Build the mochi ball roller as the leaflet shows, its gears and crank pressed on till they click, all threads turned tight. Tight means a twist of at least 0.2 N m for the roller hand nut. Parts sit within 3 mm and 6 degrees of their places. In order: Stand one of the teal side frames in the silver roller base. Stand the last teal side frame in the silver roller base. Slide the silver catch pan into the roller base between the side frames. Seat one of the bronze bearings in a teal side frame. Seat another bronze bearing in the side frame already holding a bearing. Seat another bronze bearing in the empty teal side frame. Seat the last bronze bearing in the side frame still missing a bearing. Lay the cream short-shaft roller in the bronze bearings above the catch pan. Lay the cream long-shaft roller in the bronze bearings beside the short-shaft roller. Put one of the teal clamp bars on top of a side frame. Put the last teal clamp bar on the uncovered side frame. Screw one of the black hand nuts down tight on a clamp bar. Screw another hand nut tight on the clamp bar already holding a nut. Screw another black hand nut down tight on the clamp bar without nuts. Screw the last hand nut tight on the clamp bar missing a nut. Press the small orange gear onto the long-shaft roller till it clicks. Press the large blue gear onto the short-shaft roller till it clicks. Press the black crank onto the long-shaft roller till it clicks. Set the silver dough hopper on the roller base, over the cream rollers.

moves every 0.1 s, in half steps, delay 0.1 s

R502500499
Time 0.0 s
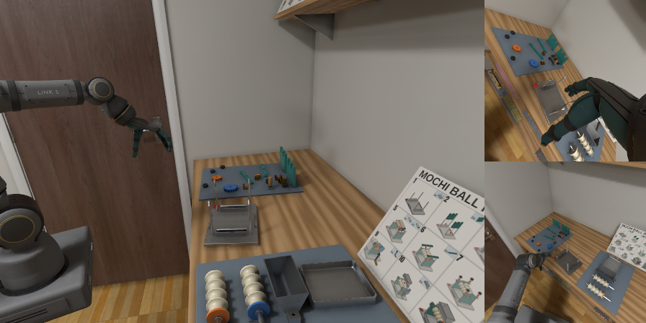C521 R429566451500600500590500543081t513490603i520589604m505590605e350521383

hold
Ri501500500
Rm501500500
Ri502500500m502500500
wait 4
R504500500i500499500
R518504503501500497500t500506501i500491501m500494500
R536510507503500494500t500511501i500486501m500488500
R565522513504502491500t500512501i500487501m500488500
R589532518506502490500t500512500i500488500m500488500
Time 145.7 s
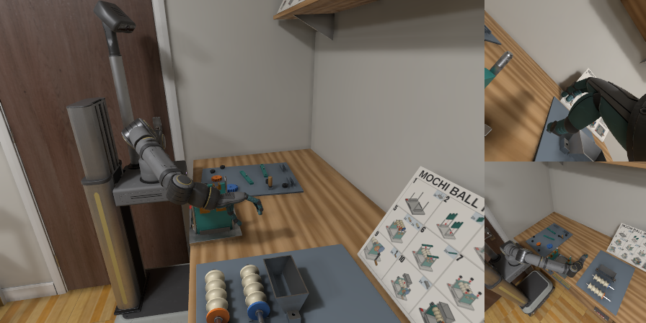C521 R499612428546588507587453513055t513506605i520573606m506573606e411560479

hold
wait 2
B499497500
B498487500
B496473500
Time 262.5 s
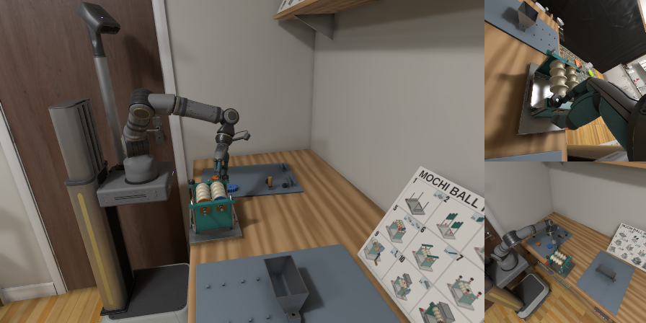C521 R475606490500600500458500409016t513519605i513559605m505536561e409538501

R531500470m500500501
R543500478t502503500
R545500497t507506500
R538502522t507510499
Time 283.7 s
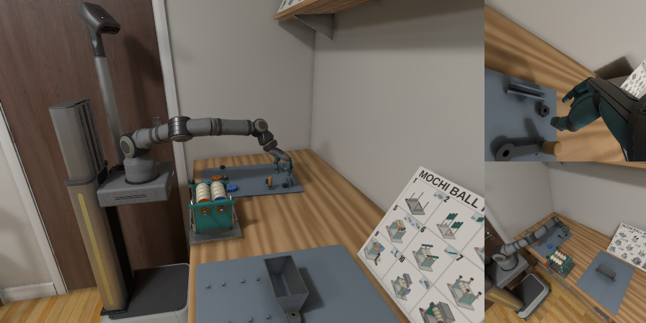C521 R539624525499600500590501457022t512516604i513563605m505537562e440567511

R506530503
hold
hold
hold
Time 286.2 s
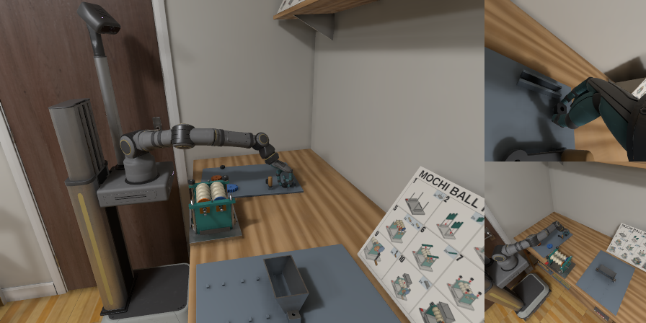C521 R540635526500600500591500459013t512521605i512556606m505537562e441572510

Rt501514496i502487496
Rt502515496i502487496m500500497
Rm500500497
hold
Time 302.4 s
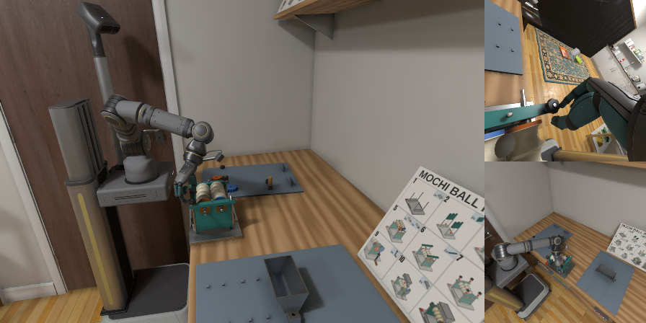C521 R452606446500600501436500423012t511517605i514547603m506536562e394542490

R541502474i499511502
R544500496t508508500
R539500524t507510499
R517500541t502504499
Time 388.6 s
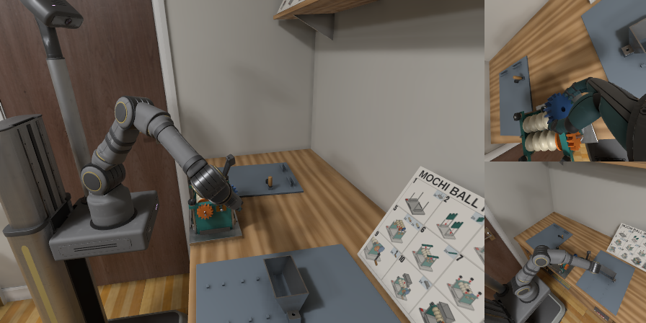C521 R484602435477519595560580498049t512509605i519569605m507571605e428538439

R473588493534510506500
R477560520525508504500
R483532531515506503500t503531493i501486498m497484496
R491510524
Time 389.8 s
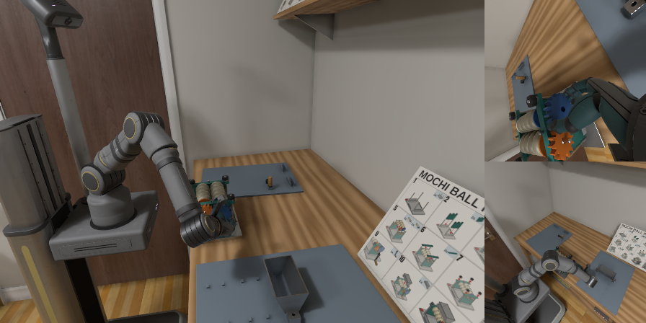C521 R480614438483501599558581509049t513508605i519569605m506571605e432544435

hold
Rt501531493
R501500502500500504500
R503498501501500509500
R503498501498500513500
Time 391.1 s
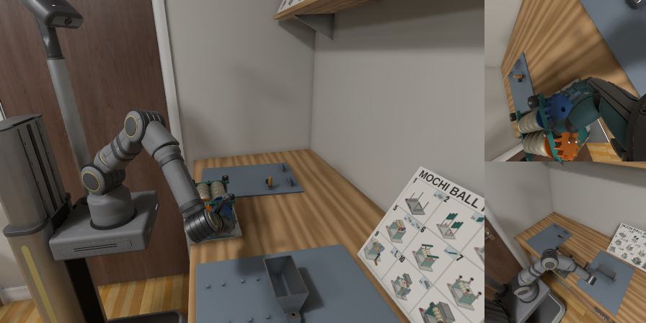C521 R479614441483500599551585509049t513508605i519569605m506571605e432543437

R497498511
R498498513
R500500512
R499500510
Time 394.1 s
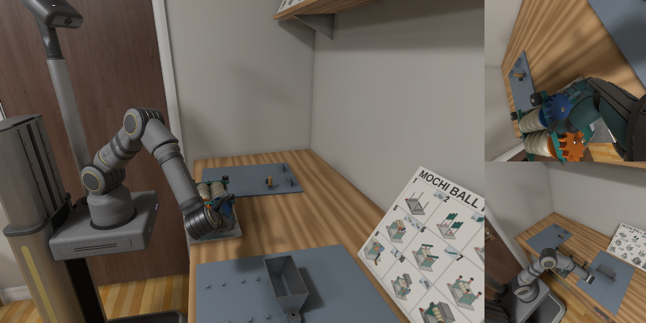C521 R479614443483500599551585509049t512509605i520570606m506572605e432542438

Rt500506500i500497500m499496500
Rt499500500i500501500m500501500
Rt499499500i501501500m500501500
Rt499499500i501502500m500502500
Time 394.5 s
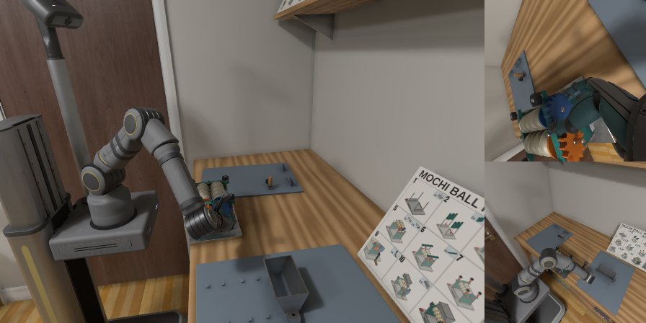C521 R479614443483500599551585509054t512506605i520571606m507574605e432542438

Rt500499500i501503500m500502500
Rt500493500i500507500m499506500
Rt500491499i500510499m499509499
Rt500492499i500506499m499505499
Rt500498500i500501500m499500500
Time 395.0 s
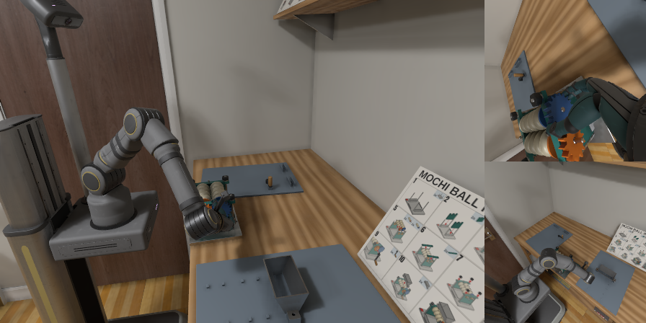C521 R479614443483500599551585509068t512499604i520579605m506581605e432542438

Rt500501500m500497500
Rt500502500
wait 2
R502498496
R504498479
R510498462
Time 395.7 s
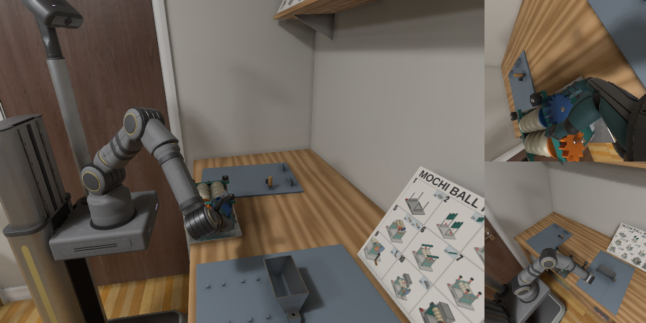C521 R479614443483500599551585509067t512499604i520579606m506579605e432543438

R524490458
R541480472496498500500
R561466506483490498500
R574454540470482496500
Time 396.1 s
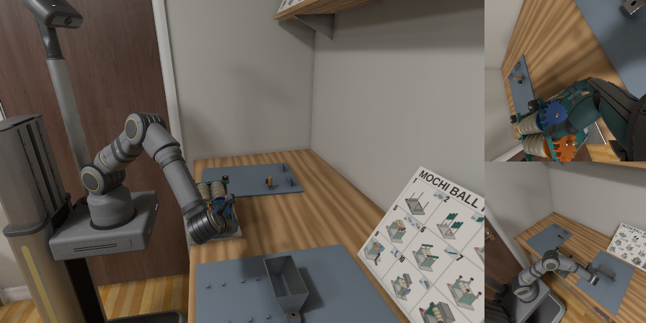C521 R484612437482502598551586508067t512499604i520579606m506579605e434546436

R579450572461478492500
R574452589458478492500
R566456603457478490500
R560462608459480489500
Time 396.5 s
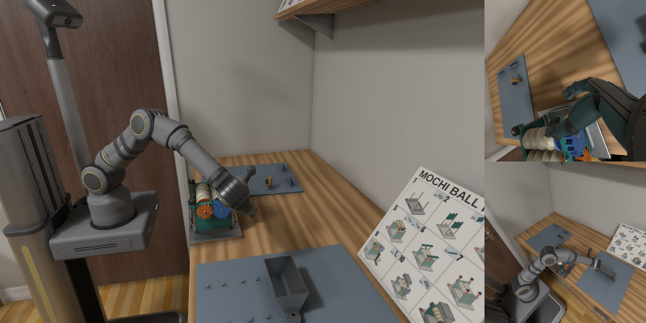C521 R497605449469525592554584495067t512499604i520579606m506579605e434542447

R553468615460480486500
R549474617460480484500
R544482620461478481500
R539488623460478479500
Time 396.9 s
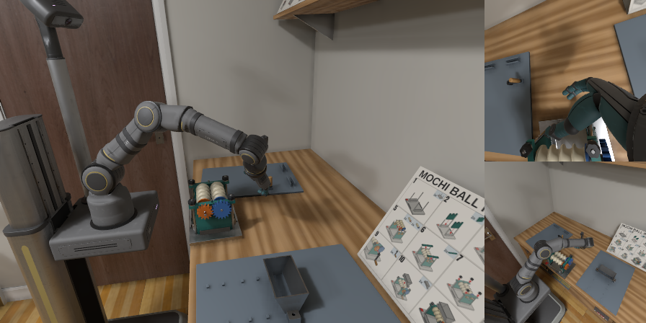C521 R507600469461550577562576482067t512499604i520579606m506579605e434541459

R534496623462478478500
R530502624464476474500e495512575
R527510623466476473500
R523516623467474471500
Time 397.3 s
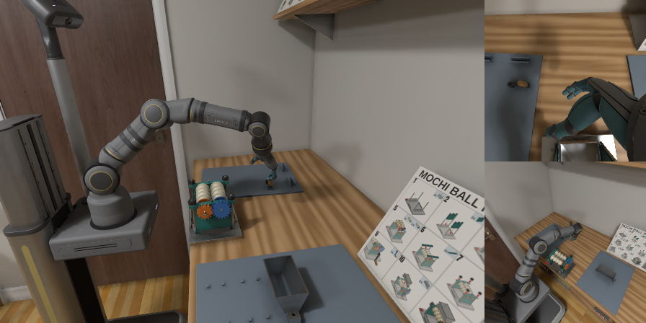C521 R514600491460572556575561476067t512499604i520579606m506579605e433543472

R519522621469472467500
R517530617471470466500
R516540611471468466500
R514548608473468465500
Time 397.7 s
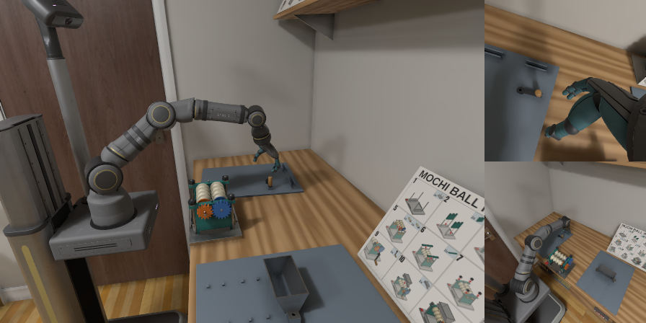C521 R518605512467589533589540480067t512499604i520579606m506579605e432548484

R512558601475468464500
R513564594475468464500
R511570579476468463500
R511572563480470465500
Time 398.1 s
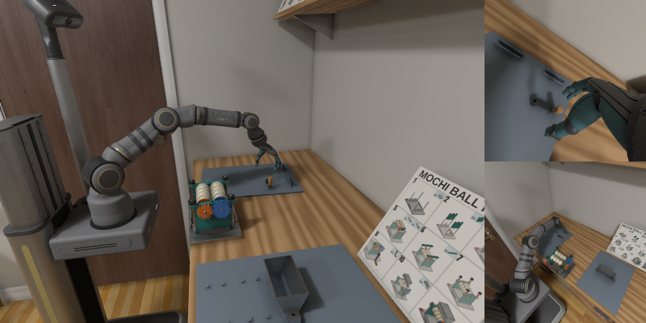C521 R521616530483598511598517495067t512499604i520579606m506579605e430556495

R506562538484478472500
R505546520489484481500
R503526505494492490500
R502510499
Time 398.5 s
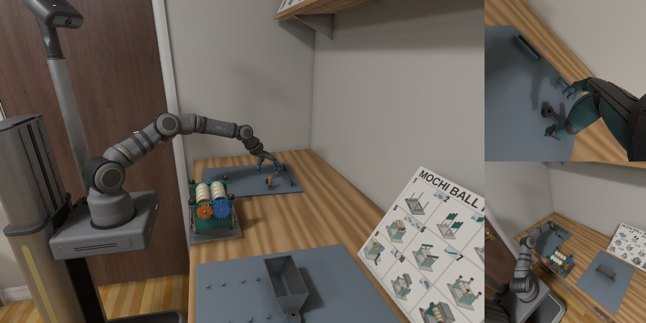C521 R523627537498600500600502508067t512499604i520579606m506579605e428561500

hold
hold
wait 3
R500498496
hold
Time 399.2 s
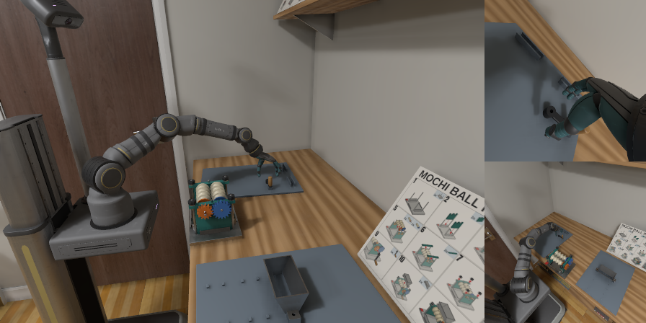C521 R523628537499600500600501508067t512499604i520579606m506579605e428561500

hold
hold
R502506499t501505501i500498500m500497501
R500514500t501510501i500493500m500491501
R501522502t500513500i500489500m500488500
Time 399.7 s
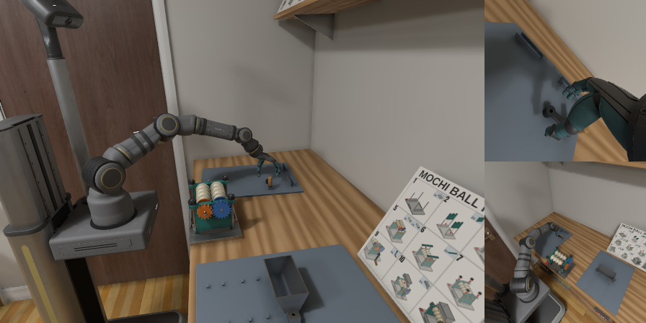C521 R523628537499600500600501508063t512502604i520578606m506577605e428561500

R499524503t500511500i500489500m500488500
R501524502t500509500i500489500m500495500
R500522500t500503500i500495500m500495500
R500518500t500503500i500496500m500496500
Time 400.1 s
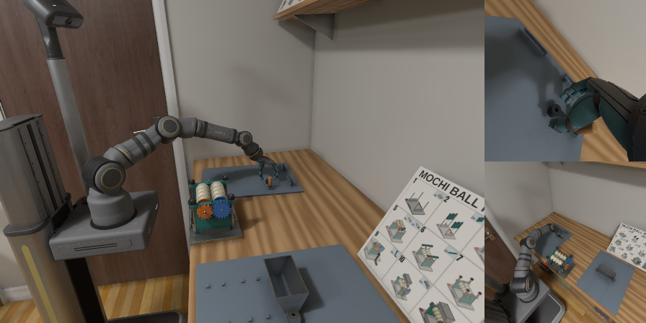C521 R523633537499600500600501508038t513514605i520564606m506565606e429564501

R499514498i500497499m500497499
R500510500t501512498i499492499m499494498
Rt500503500i500498500m500498500
R501502497t500499500i500502500m500501501
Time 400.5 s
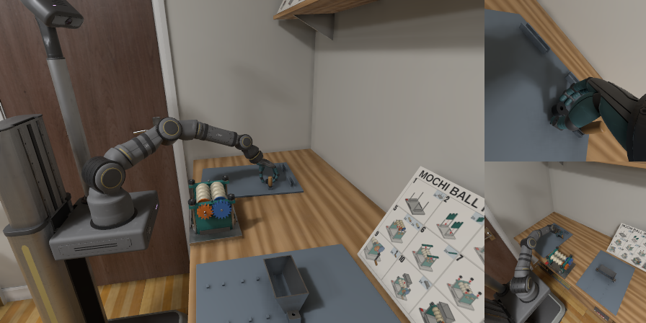C521 R523636538499600500600501508026t513521604i520558605m505560604e429565501

R501500497
hold
hold
hold
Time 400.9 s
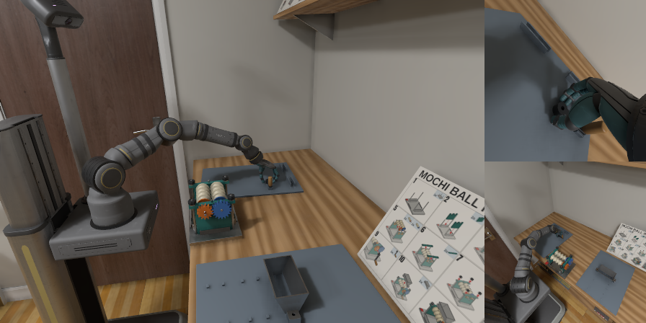C521 R523636538499600500600501508032t513517604i520562605m505562606e429565501

Rt500505500i500496500m500494500
hold
Rt500505500i500496500m500494499
Rt500504500i500496500m500494499
Rt500504500i500496500m500495500
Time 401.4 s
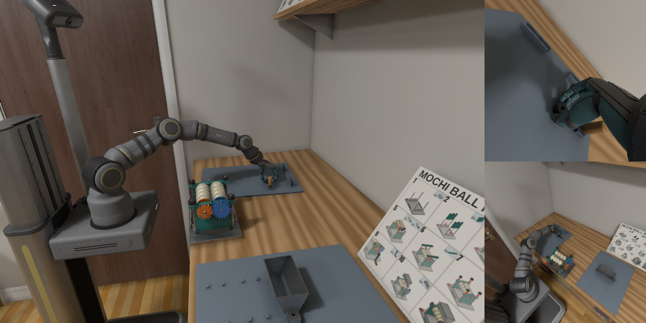C521 R523636538499600500600501508020t513523604i520557605m505554605e429565501

Rt500504500i500496500m500496500
Rt500499500i500496500m500501500
Ri500496501
Rt500506499i500499500m500497499
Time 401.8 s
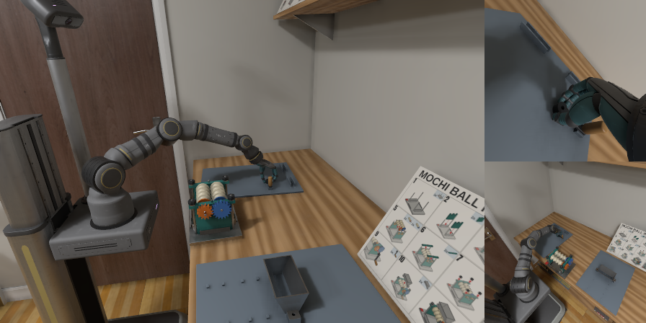C521 R523636538499600500600501508018t513522605i520553606m506554605e429565501

Rt501518495i499495498m499491497
Rt502519494i499493497m499491497
Rt502520493i499491496m499491496
Rt502520493i498490496m500491496
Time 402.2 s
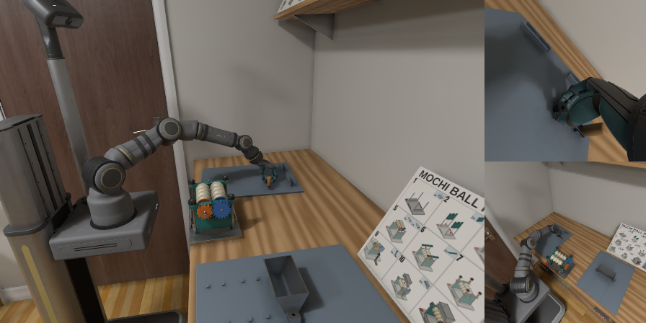C521 R523636537499600500600501508013t513526604i520553605m505551605e429565501

hold
Rt502521492m500490496
hold
Rt502522492
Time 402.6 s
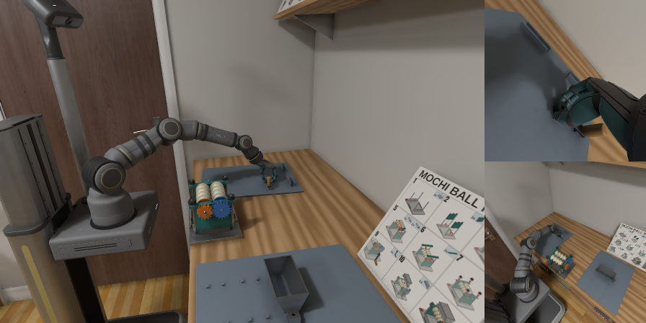C521 R523636538499600500600501508013t513526604i519553605m505551605e429565501

Rt502522491i499489496
R501488497t502523491m499489495
R501470497t502524490
R503444494507500500500
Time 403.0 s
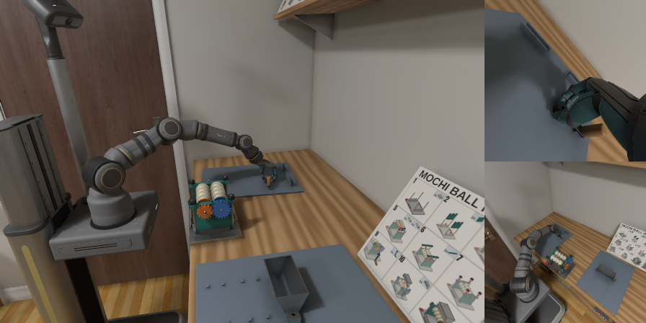C521 R523634537499600500600501508013t513526604i520552605m504551605e429564501

R505418485517500502500t502524490i498488496
R508404465527500507500m500488494
R511398443534498511500t502525489i498487495
R511404422536498514500t503526488i498486494m500487493e509426416
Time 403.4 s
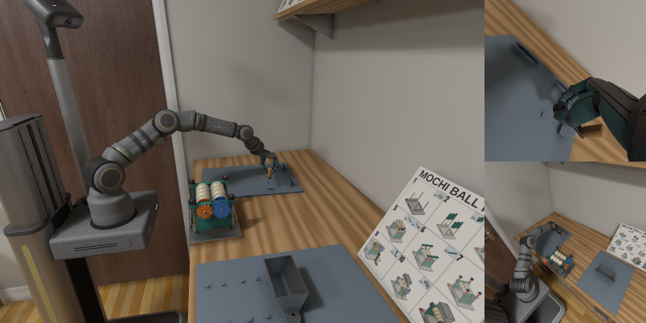C521 R524618533496599514600503508012t513527604i520553605m504551605e429552493

R507416408537498516500e506434411
R501430398537498516500i498486495e504444407
R496440389536498514500
R490450383536498514500
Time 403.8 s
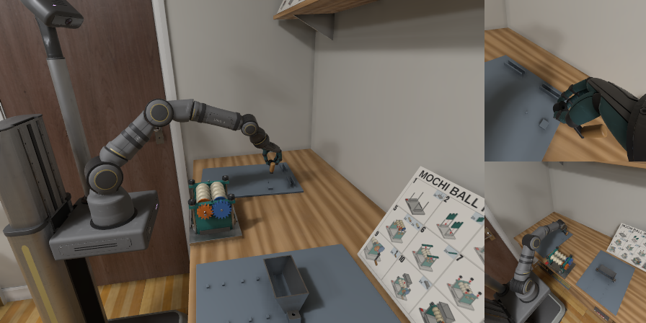C521 R524605516488593536599509511012t513527604i521553605m503550604e430541476

R483458378536498514500
R478466374535498512500
R472474371534496511500
R466482369536496510500
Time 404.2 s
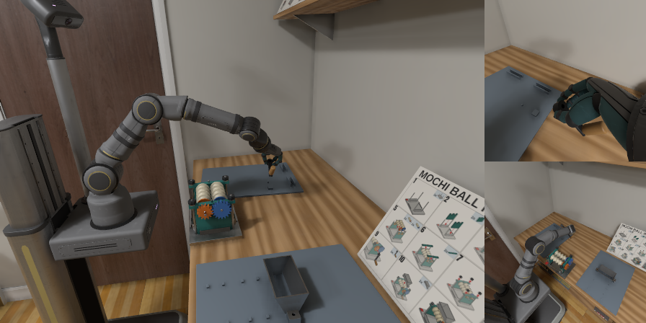C521 R520598495481582555598513514012t513528604i521553605m503550604e428535460

R462488365537496509500
R456494364536498507500
R449502363536498507500t502525489i496485494
R444510366537498504500
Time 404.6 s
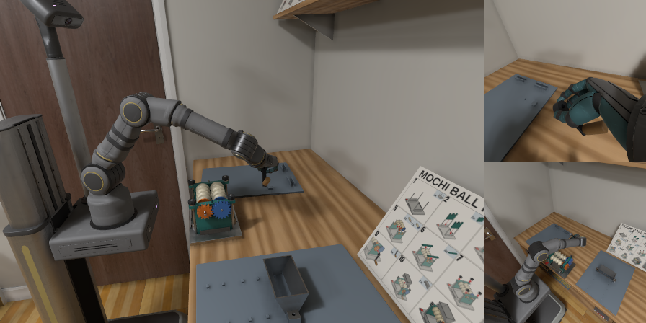C521 R512595471478567571597513519012t513528604i521553605m503550604e426534447

R439518367539498503500
R434524370538500501500
R427530374539500500500
R419536380539502500500
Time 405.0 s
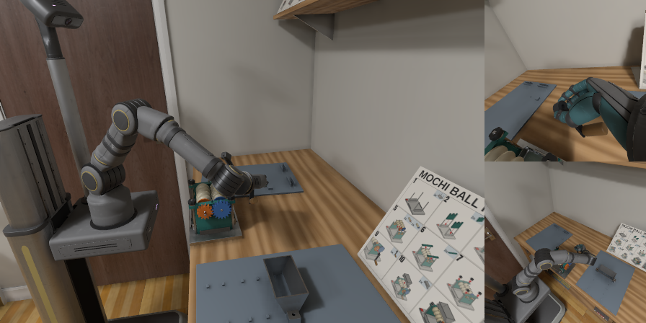C521 R499599448478548585597508521012t513528604i519554605m503550604e425538435

R413544386540502502500e505546428
R406552397540504502500
R401560412543504503500
R402562441543504503500t501525489i498484494
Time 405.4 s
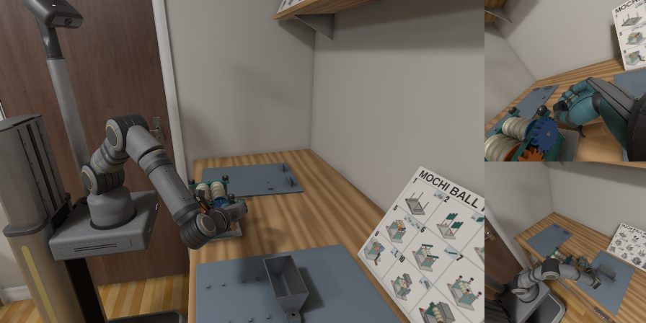C521 R483607429480524595598503520012t513528604i519554605m503550604e425546421

R408558477541504504500
R427546510534502503500
R453528531524502502500
R477514532513500502500
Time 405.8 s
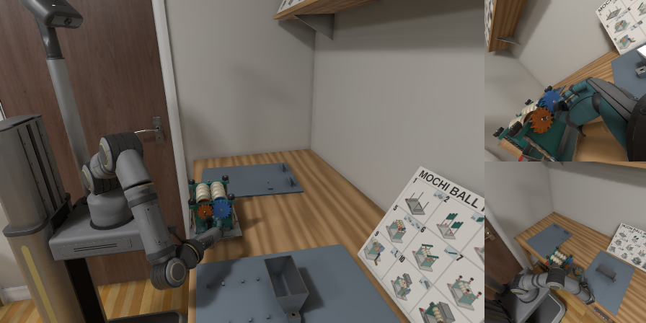C521 R469615429482502598598500518012t512528604i520553605m503550604e424553414

R491504521
hold
hold
hold
hold
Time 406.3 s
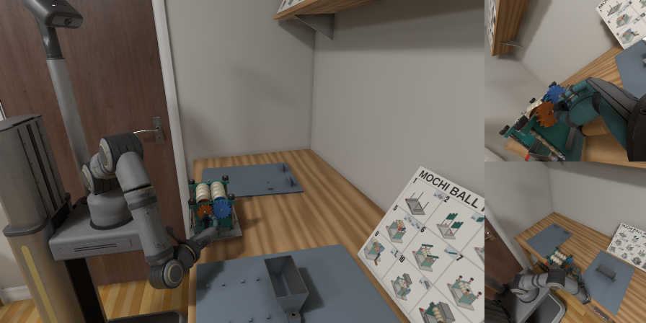C521 R467615431482500598598500518012t512528604i520553605m503550604e424553414

hold
R501500502
Rt500525489m501487493
hold
R501500502
hold
